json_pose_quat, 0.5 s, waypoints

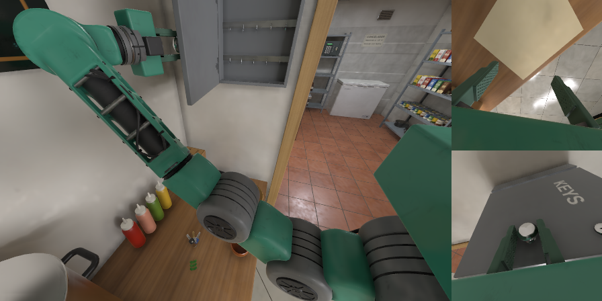R 507 -502 713, -24 -97 0, 0 0 100, 37. L 237 -8 93, 0 0 -100, -84 -54 0, 104. Base. Head -70 35. Camera 230 -83 718, 28 -77 -58, -94 -34 0
{"right": {"position": [0.507, -0.502, 0.713], "rotation": [0.702, 0.702, -0.084, -0.085], "gripper": 0.037}, "left": {"position": [0.237, -0.008, 0.093], "rotation": [0.001, -0.877, 0.480, 0.001], "gripper": 0.104}, "base": [0.000, 0.000, 0.000], "head": [-1.225, 0.619]}

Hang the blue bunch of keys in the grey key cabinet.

{"right": {"position": [0.508, -0.501, 0.713], "rotation": [0.703, 0.701, -0.083, -0.082], "gripper": 0.066}, "head": [-1.223, 0.619]}
